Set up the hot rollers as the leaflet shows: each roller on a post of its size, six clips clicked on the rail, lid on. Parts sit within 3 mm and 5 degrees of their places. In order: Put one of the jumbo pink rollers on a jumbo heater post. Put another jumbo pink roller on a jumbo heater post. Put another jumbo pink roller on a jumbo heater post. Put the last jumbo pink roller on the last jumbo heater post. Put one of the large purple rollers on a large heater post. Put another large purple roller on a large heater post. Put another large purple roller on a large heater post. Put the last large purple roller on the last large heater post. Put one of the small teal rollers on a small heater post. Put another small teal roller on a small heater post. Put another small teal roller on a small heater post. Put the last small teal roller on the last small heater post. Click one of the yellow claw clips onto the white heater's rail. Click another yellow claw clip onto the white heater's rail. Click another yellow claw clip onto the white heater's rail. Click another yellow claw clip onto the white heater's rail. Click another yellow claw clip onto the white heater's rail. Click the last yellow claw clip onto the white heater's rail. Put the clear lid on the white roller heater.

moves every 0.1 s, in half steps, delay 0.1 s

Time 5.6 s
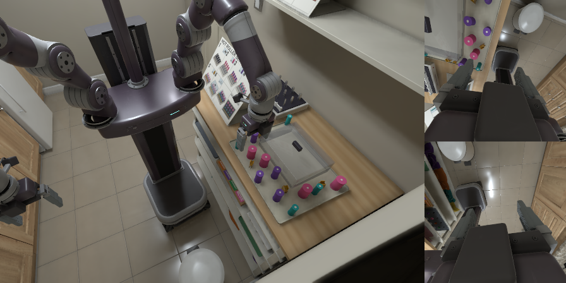C552 R372650305500600500414500450094e384545355 L532645363500600501414500449094e498546408

E549505
hold
hold
hold
hold
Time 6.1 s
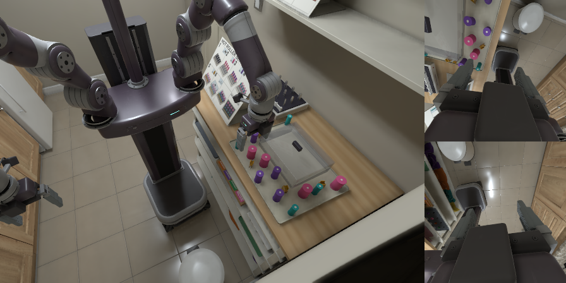C552 R372650305500600500414500450094e384545355 L532645363500600501414500449094e498546408

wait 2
B502500500
B510497500
B523494500
B534491500
B534491500
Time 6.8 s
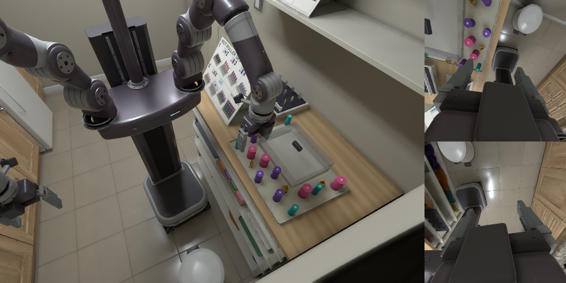C552 R373649303500600499414499450094e385545350 L532644361500600500414500449094e500546404

B525494500
hold
hold
hold
hold
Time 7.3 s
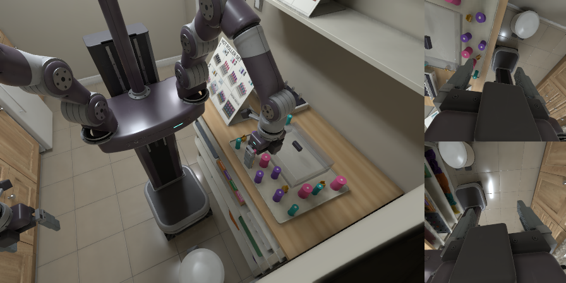C552 R376650291500600500414500450094e388545341 L536644349500600500414500449094e502545395

hold
hold
hold
hold
hold
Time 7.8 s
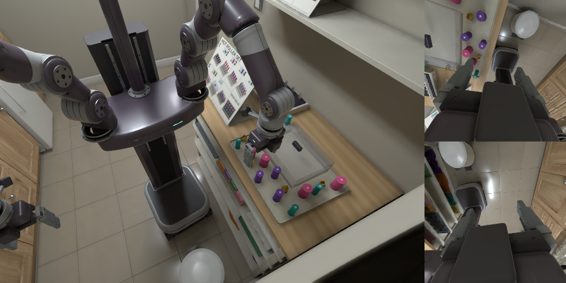C552 R377651290500600500414500450094e388545340 L536645348499600501414500449094e503546394

hold
hold
R502506498e500508498 L502506498e500508498
R500518500e500520500 L500518500e500520500
R500532504e500534500 L500534504e500534500
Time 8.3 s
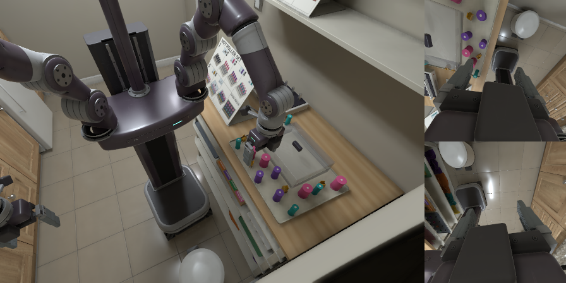C552 R377651291500600500414500450094e388547340 L536646349500600501414500449094e503547394

R500544504e500542498 L500546504e502542498
R500552504e498548494 L500552504e504546496
R500548502e498546496 L500546502e502544498
R500540502e500542500 L500538502e500542500
R500540502e500542500 L500540502e500542500
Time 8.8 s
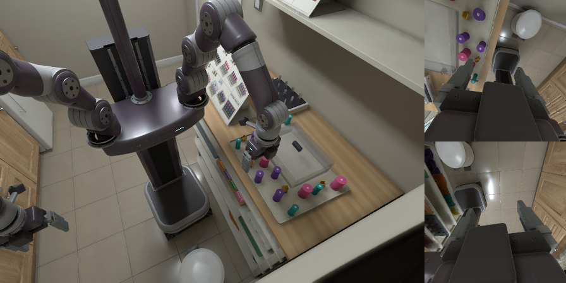C552 R377664291500600500414500450094e388559339 L536658349500600501414500449094e503559393

R500540504e500542500 L500540504e500542500
R500538502e500540500 L500538502e500542500
R500538502e500542500 L500540502e500542500
R500532502e502540504 L500534502e498540502
R500518502e502528506 L500520502e496530506
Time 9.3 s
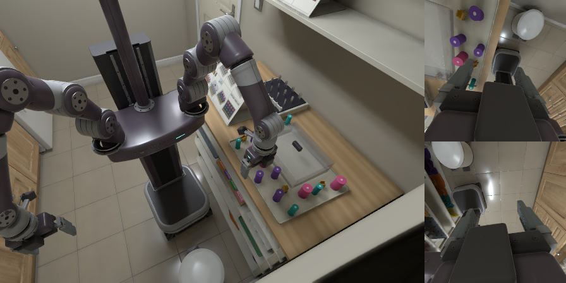C552 R377675291500600500414500450094e388569340 L536669349500600501414500449094e503570393

hold
hold
L500498502
hold
hold
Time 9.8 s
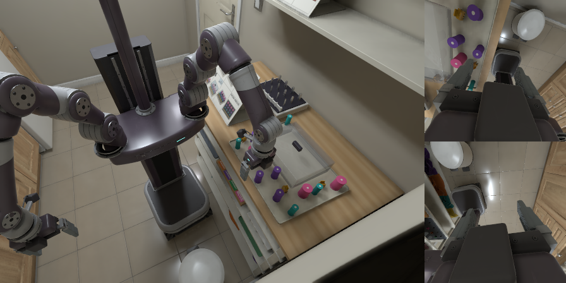C552 R377676291500600500414500450094e388571340 L536670349500600501414500449094e503571394

L510488503498498500500
L526476504496496498460
L560474505492490494460
L588484505488484491466
L606492504485480489500
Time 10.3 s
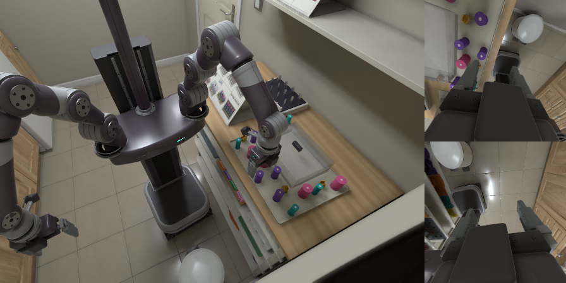C552 R377676291500600500414500450094e388571340 L542667349502600498416500446056e504571396

L612496505485480487500
L614498505485480487500
L614498505485480485500
L616498505485480483500
L616500507485480483500
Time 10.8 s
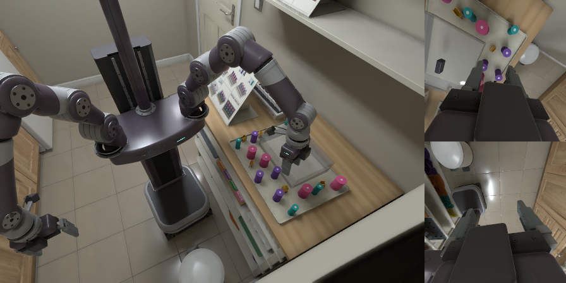C552 R377676291500600500414500450094e388571340 L571666349512598486427499432053e516576397

L614502507487478483500
L616506507487478483500
L614510505487480483500
L614514507487480481500
L610522506489480481500
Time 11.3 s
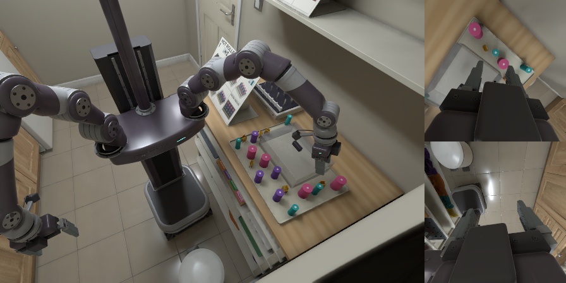C552 R377676291500600500414500450094e388571340 L604668351530593478442499419053e532590396

L606532506491480481500
L596546506491482483500
L576556504493486486500
L546552505495492490500
L520538501
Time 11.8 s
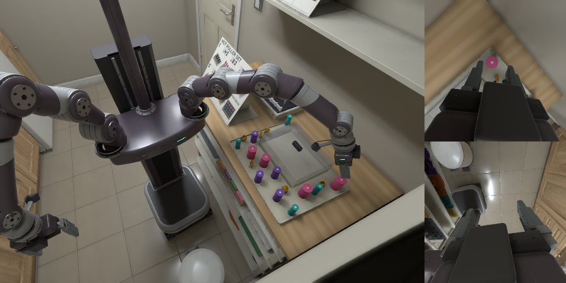C552 R377676291500600500414500450094e388571340 L628679352544587477455500411053e544607395

L504520500
L498508502
L498502502
hold
hold
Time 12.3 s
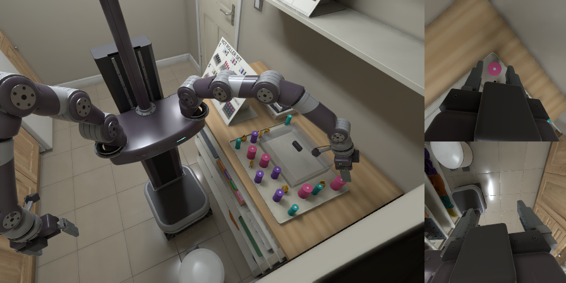C552 R377676291500600500414500450094e388571340 L629683352546586477455500411053e544609395

hold
hold
hold
L496496502
hold
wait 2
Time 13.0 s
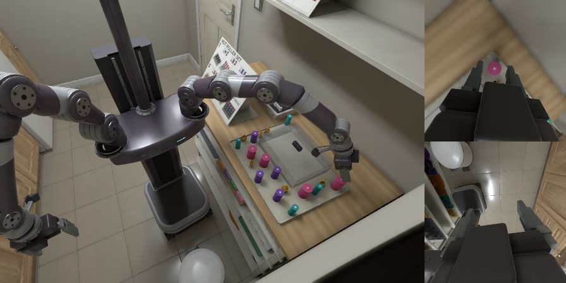C552 R377676291500600500414500450094e388571340 L629683352546586477455500411053e544609395

L498504500
L498512498
L500528498
L500542498
L500548500
L498546500
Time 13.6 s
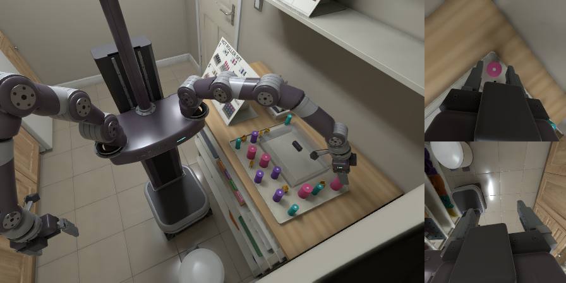C552 R377676291500600500414500450094e388571340 L629691351546586477455500411053e546614394

L498534500
L498522502
L498508502
hold
hold
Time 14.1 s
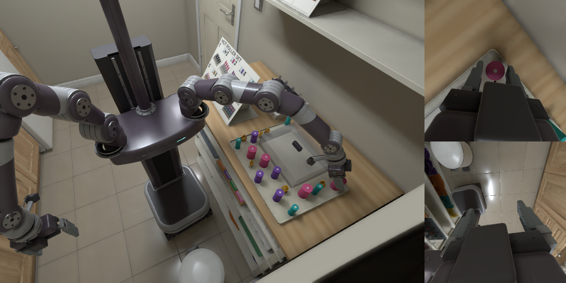C552 R377676291500600500414500450094e388571340 L629698351546586477455500411053e546618393

L498498500500498500460
L498498502500498500460
L498498502500500500460
hold
hold
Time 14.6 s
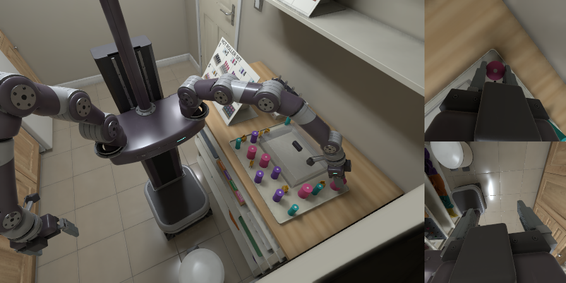C552 R377676291500600500414500450094e388571340 L629698351546586477456500410038e546618393

hold
L500480502
L498456504
L497424512500498500500
L496406526500496500500
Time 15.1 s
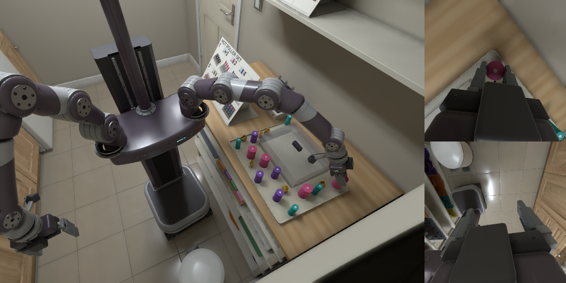C552 R377676291500600500414500450094e388571340 L629690352546586477456500410038e545612394

L493408552500490500500
L491422578500486500500
L493440594500484500500
L492450604502482502500
L492464608502480502500
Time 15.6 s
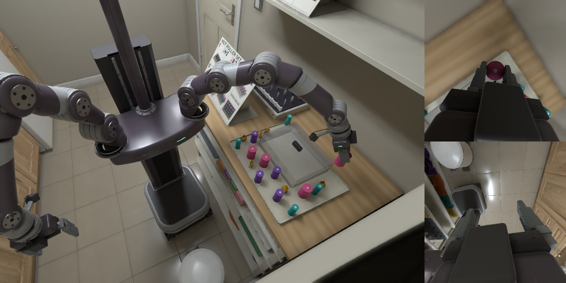C552 R377676291500600500414500450094e388571340 L628671371549585482467500406038e539594404

L491470612500480500500
L489476614500480500500
L489480614502478500500
L489484614502478502500
L491488616502480502500
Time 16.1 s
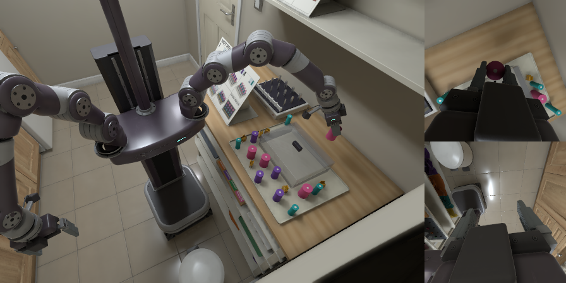C552 R377676291500600500414500450094e388571340 L626665400551586492485499401038e535585417

L491492616500480500500
L489494616500478500500
L489494618502478500500
L489496618502478500500
L489496616502478500500
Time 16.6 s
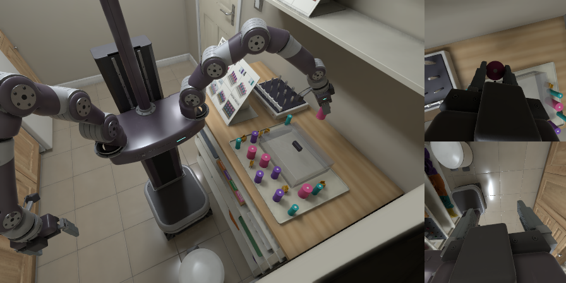C552 R377676291500600500414500450094e388571340 L624664430552586501503499400038e532582428

L487498615502478500500
L487498615500478500500
L489498616500480500500
L489498616502480500500
L489500614502480500500
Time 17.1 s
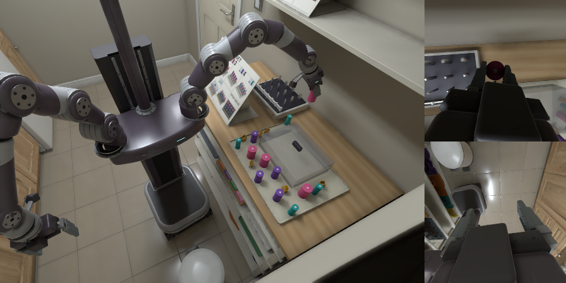C552 R377676291500600500414500450094e388571340 L621664459550586510521499402038e531583440

L490504610502480500500
L490510598502480500500
L492516570500486498500
L494518540500492498500
L497512516
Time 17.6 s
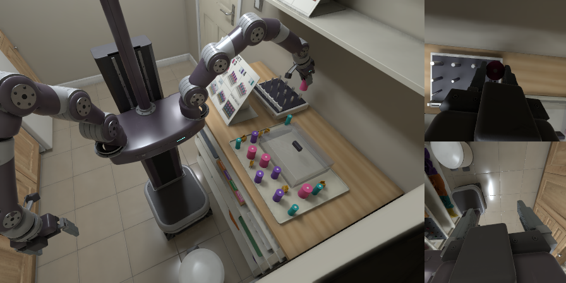C552 R377676292500600500414500450094e388571340 L620668480549586517534499406038e533587448

L498506506
hold
hold
hold
L500506496
L500516494
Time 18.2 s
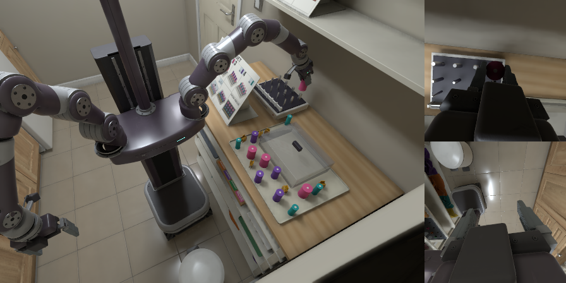C552 R377676291500600500414500450094e388571340 L620669481549586518535499406038e533588449

L500530494
L500538496
L500536500
L498532500
L496538500
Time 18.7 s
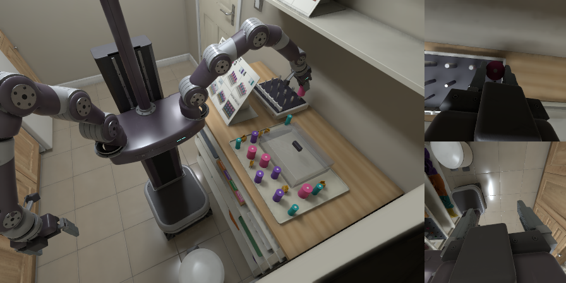C552 R377676291500600500414500450094e388571340 L620679480548586518535500406038e536592449

L498544500
L500538500
L498526500
L498512500
hold
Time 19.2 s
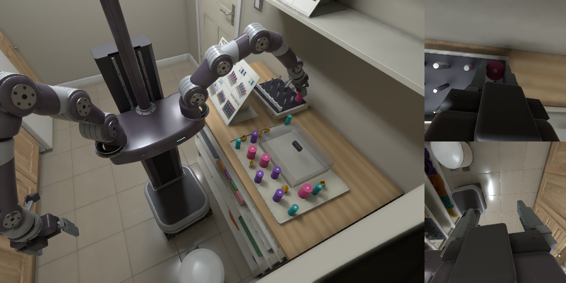C552 R377676291500600500414500450094e388571340 L620687480549585518535500406038e539596450

hold
hold
L498502500500500500512
hold
hold
hold
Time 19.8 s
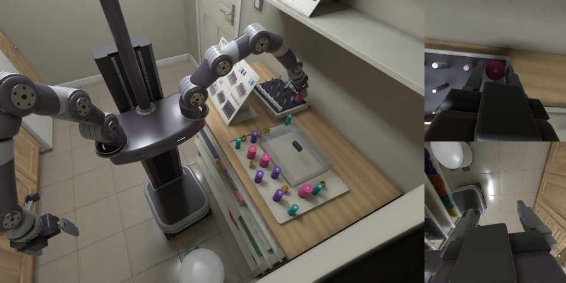C552 R377676291500600500414500450094e388571340 L620688480549586518535500406050e539596450

L498486500
L498468500
L492452494500498500500
L481444483500494502500
L464452462500486502500
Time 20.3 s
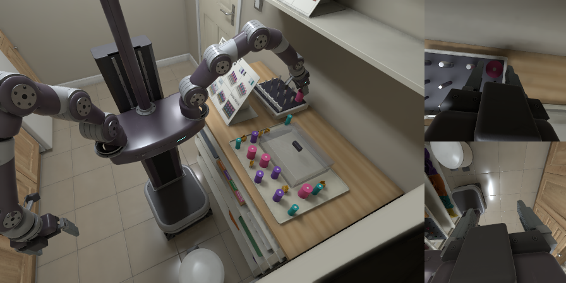C552 R377676291500600500414499450094e388571340 L619681479548586518536500407050e537593449

Re500502500 L445470441498476502500e468444456
L432488426498472504500
L427496420498470504500
L427500418498468504500
L425500417498468504500
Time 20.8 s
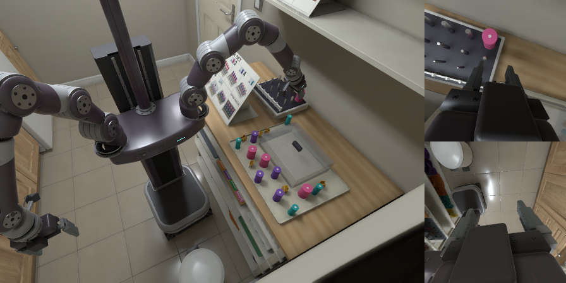C552 R377676291500600500414499450094e388571340 L602675460541587529558500419050e526579435

L423502417498468504500
L425502417496468504500
L425502417496468504500
L425502417496468504500
L425502419496470504500
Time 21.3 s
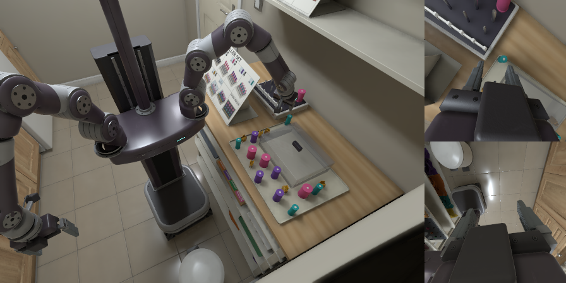C552 R377676291500600500414500450094e388571340 L583675438530588537579499438050e517575423

L423502417496470504500
L423502417496468504500
L425504417494468504500
L425508417494468504500
L425510415496468504500
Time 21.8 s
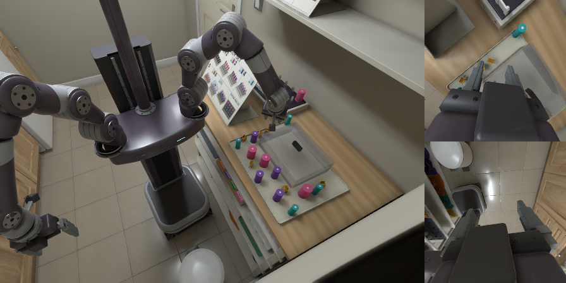C552 R377676291500600500414500450094e388571340 L563676417518590541593499463050e510573413

L427514418496468504500
L427522418494468504500
L432536426494472504500
L440548432496476504500
Re500502500 L457550451496482502500e517522455
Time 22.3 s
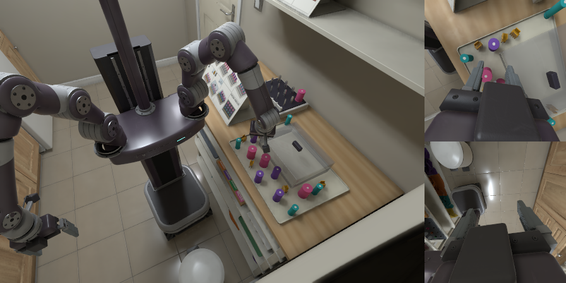C552 R377676291500600500414500450094e388571340 L546683396506591542599499488050e508577401

L477542475496490502500
L490530491
L496516500
L498506502498498500500
hold
